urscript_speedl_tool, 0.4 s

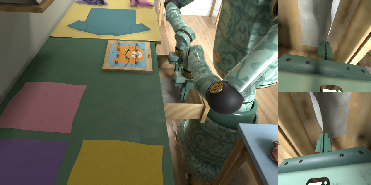R 225 610 870, -1 100 0, -100 -1 -2, 2. L 229 609 700, 0 100 -1, 100 0 3, 2. Base. Camera 1307, 3 65 76, 100 -5 0

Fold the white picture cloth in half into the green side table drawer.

speedl(in_tool([0.000, -0.013, 0.015, 0.00, 0.00, 0.00]), a=5) # right
rq_move(254) # right
speedl(in_tool([0.000, 0.014, 0.014, 0.00, 0.00, 0.00]), a=5) # left
rq_move(250) # left
set_base([0.000, 0.000, 0.000])
